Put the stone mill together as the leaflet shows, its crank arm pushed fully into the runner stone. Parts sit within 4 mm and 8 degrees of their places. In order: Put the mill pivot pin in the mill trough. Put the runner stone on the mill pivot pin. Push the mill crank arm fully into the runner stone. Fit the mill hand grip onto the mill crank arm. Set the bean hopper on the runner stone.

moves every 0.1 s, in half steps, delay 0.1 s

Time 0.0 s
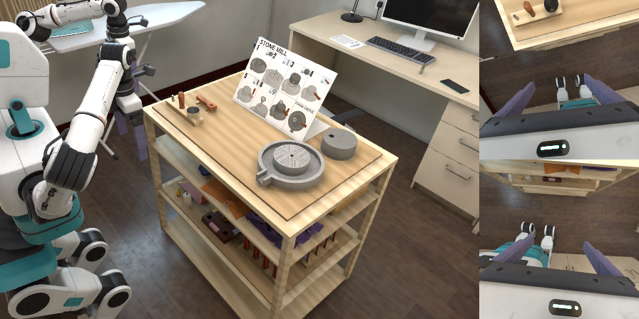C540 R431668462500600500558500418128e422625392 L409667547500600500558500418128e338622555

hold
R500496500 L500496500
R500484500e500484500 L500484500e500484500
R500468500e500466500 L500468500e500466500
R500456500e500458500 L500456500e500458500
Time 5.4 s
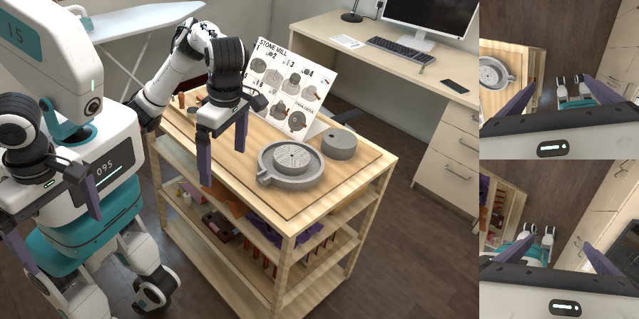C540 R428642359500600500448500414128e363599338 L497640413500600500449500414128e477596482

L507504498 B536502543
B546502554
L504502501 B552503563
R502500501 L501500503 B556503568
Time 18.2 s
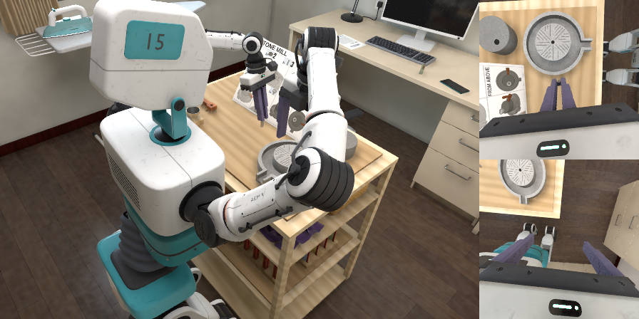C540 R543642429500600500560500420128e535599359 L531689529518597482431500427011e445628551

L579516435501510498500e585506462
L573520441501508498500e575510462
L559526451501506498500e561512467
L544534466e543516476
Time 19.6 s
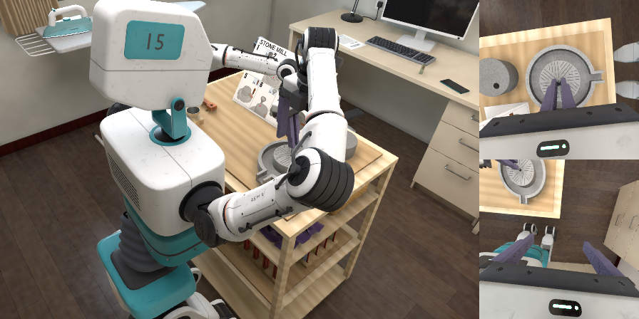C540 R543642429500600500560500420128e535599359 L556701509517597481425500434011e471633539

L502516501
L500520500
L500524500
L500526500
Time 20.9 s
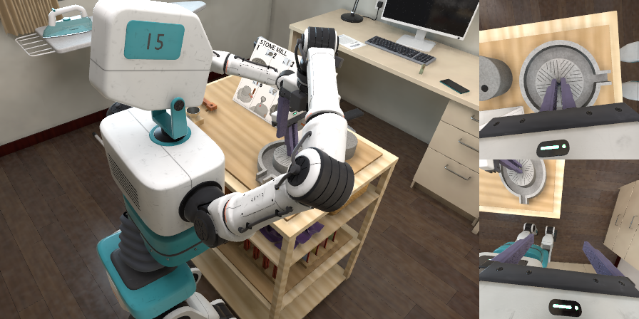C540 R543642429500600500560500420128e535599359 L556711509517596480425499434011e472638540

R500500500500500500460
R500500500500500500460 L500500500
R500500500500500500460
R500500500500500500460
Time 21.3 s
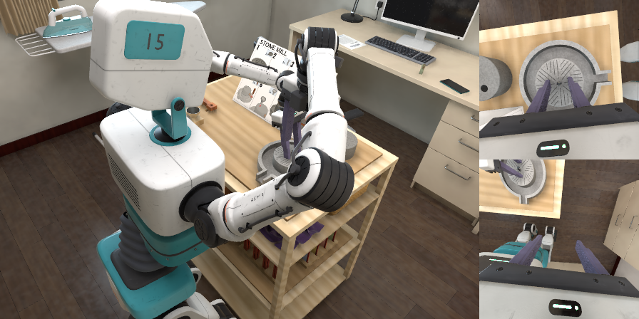C540 R543642429500600500560500420088e535599359 L556711509517596480425499434045e472638540

R500500500500500500460
R500500500500500500460
R500500500500500500460
R500500500500500500460
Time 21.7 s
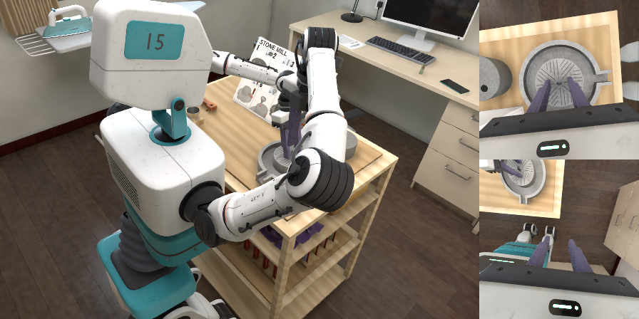C540 R543642429500600500560500420048e535599359 L556711509517596480425499434045e472638540

R500500500500500500460
R500500500500500500460
hold
hold
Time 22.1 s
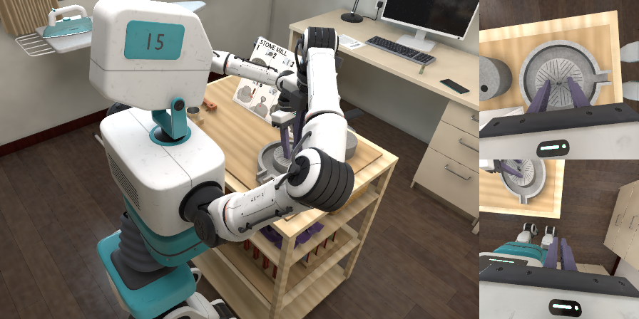C540 R543642429500600500560500420006e535599359 L556711509517596480425499434045e472638540

hold
hold
hold
R503500499502504501500 L500494500e501492496
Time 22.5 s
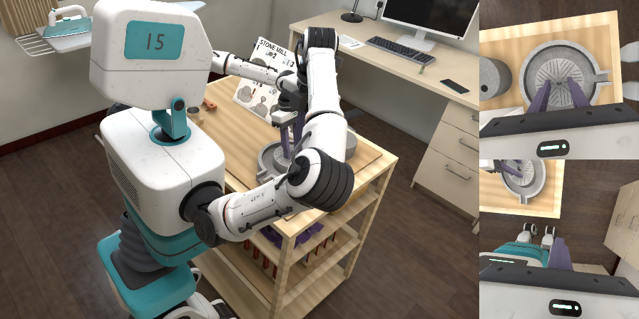C540 R543642429500600500560500420000e535599359 L556711509517596480425499434045e472638540

R505502497505510504500 L500482500e499486496
R508504496510518507500 L504466501e500484494
R510504495516526509500 L507454504503500499500e499478491
R513504493518530510500 L515454511508500494500
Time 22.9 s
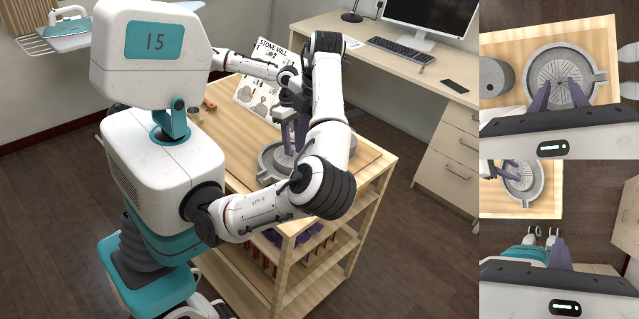C540 R544643429497600506551507414000e536601356 L556706509517596480425500434045e472636539

R514504494517530512500 L526464518515500492500
R516504497517530512500 L540476527520498489500
R516502497519528512500 L553490538523496486500
R516500497521528513500 L563498547526496483500e523492472
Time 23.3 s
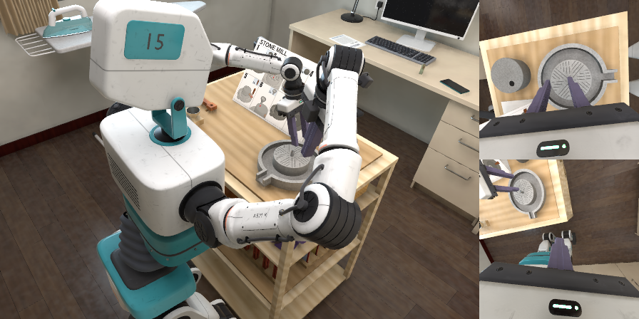C540 R547643427491597524526525407000e538610345 L565699515526596494427516434045e474631534

R518500497521528513500 L567504552531496480500e526494470
R518500497519526514500 L565508560533496481500e522500476
R516498501521526515500 L558510568531496480500e518504483
R518498502521526515500 L550510574532496478500e509504490
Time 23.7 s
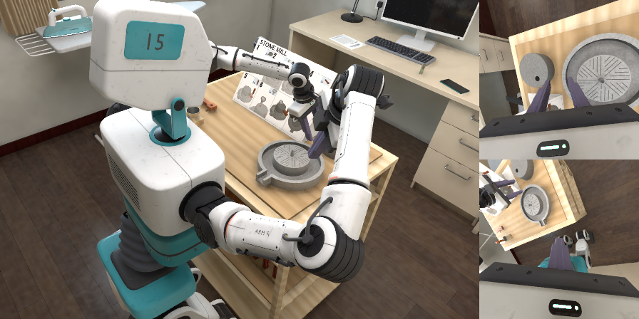C540 R551643427488591539506540408000e539617339 L578700526537592514432537437045e479631529

R519496500521524515500 L540508580534496479500e506502494
R520496502522524515500 L533506582533496481500
R520496502522524517500 L528508580531496482500e503514505
R522494503521522519500 L520512569524498484500e500524515
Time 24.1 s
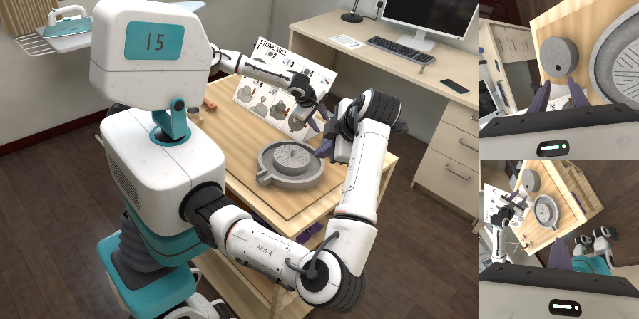C540 R555643427486581557483554418000e540628332 L587701543549579537441561448045e481632528

R524494503522522517500 L514516555516498488500e500526515
R524494503522522517500 L510520536510498495500e503528509
R523494501523522520500 L505522518505500497500e503526509
R527494502523522520500 L502518507e500518508
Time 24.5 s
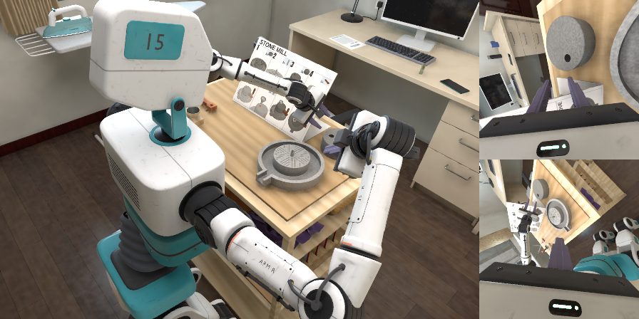C540 R560641428487568572462563433000e542641328 L590705554554571545446570454045e481638530

R526494504523520520500
R526492504523518522500 L500502500
R528494504523518522500
R530494505521520521500
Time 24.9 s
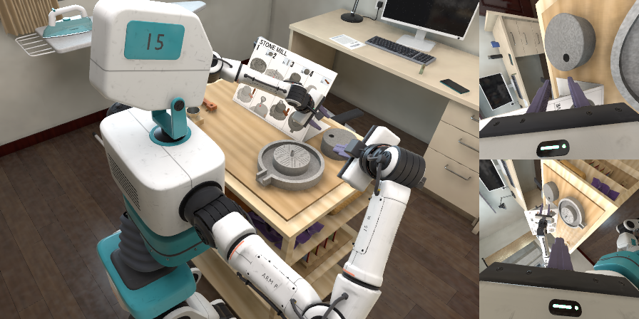C540 R566640428489552585442566452000e545656327 L590707554554571546446571455045e481640531

R532494506523518522500
R532494506522518524500
R534498506521518526500
R536498507522516524500
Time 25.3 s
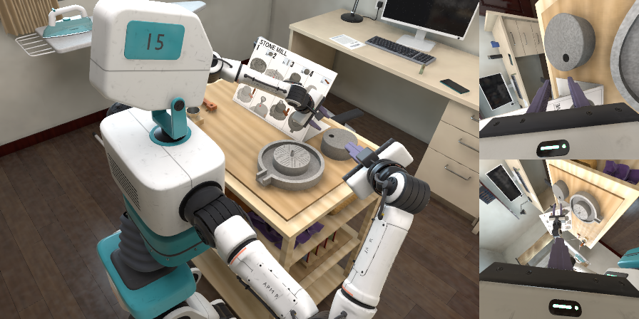C540 R574638430495533594423559475000e546674329 L590707554554571545446571455045e481640531

R536500507522516524500
R537502509519516525500
R538502512519514527500e491532503
R538504512521514527500e489530503
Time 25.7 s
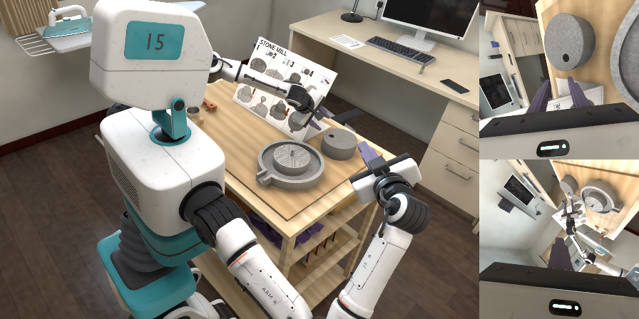C540 R582638431501519598413548491000e545682331 L590707554554571545446571455045e481640531

R540506512521516527500
R541508515518514529500
R543510517518514529500
R544514520516514528500
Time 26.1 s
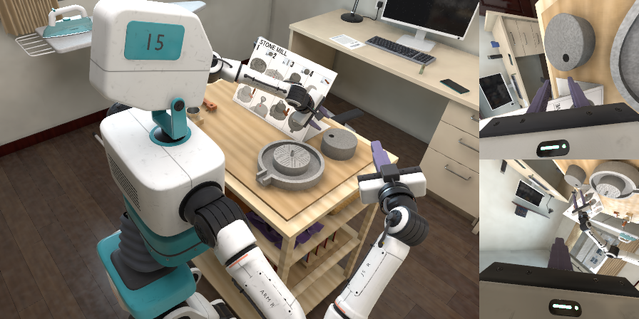C540 R592640435510503599404525509000e543689332 L590707554554571546446571455045e481640531

R545518524516514530500
R546520527516514530500
R545524529516512530500
R549526532513514531500
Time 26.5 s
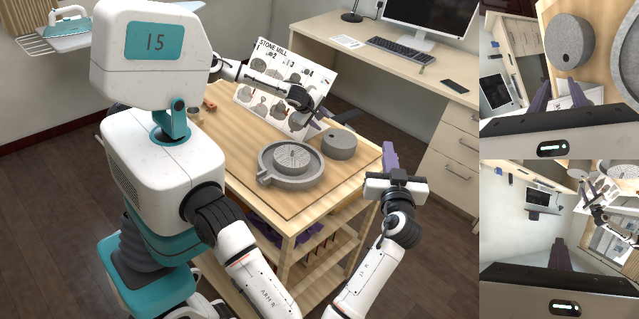C540 R602645441520494598402500520000e542691333 L590707554554571546446571455045e481640531

R549528536511514533500
R550532543511514533500
R550536547509514532500
R550538547507514531500
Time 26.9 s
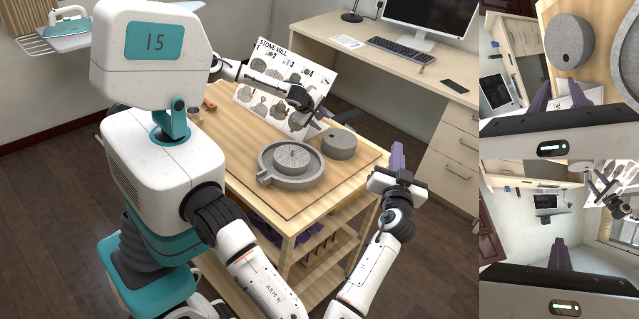C540 R613652450531493595408474529000e546685334 L590707554554571546446571455045e481640531

R550538547507516531500e531456514
R546538546505516531500e533466523
R541536544504514528500e533476529
R538534541502512526500e530490532
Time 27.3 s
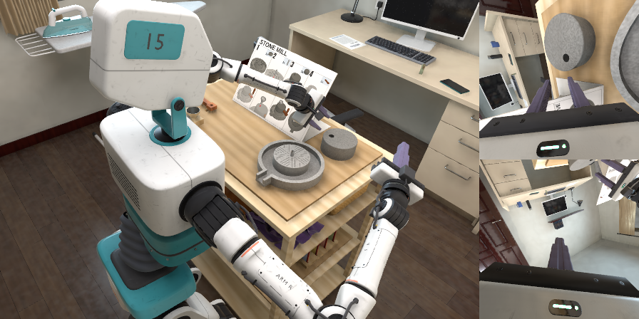C540 R624660461543497590420452536000e554679339 L590707554554571546446571455045e481640531

R535532542503512524500e529510542
R536534547502514526500e526538558
R537536549502516528500e521560574
R538540552503518530500e518566585
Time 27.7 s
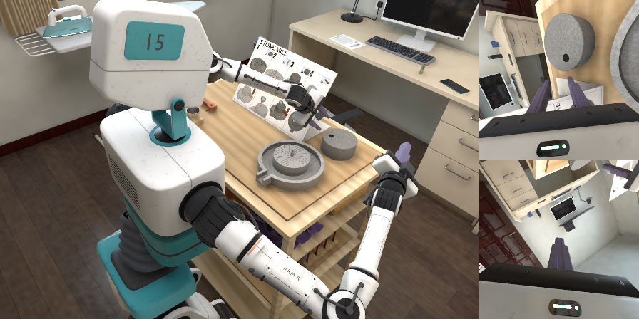C540 R631668471551504586435437542000e560686351 L590707554554571546446571455045e481640531

R535544555504518533500
R530542558504518535500
R525540556502518534500
R518540556503518532500
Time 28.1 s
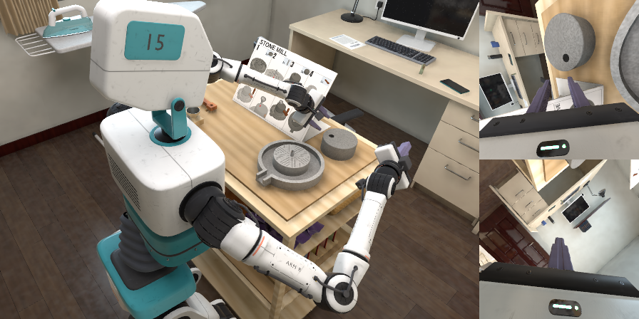C540 R638676482558514580456423546000e562695367 L590707554554571546446571455045e481640531

R512540554503518532500
R504540554502518534500
R498540554500516534500
R492540554500516534500
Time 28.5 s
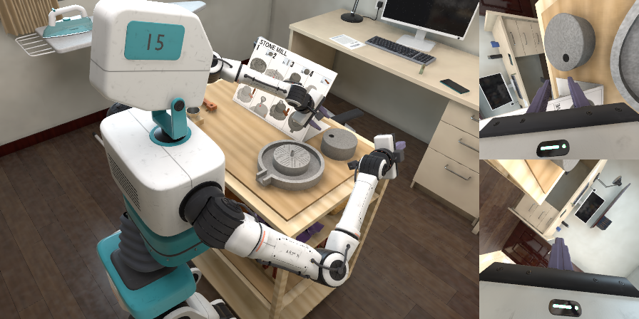C540 R640685494563528572483414548000e562700386 L590707554554571546446571455045e481640531

R486538552501518532500
R478538550499518531500
R473538548496518532500e495480563
R467536546496518532500e503466551
